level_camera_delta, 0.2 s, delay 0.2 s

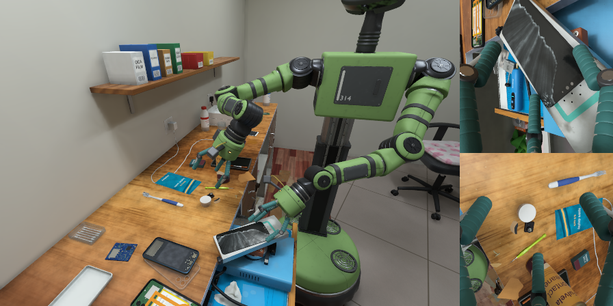R -71 377 550, -53 85 -4, -85 -53 -7, 92. L 79 497 448, -78 57 -27, -2 41 91, 78. Camera 1350, -1 48 88, 100 2 0

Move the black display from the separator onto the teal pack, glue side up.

R500500499 L495442543501514499492
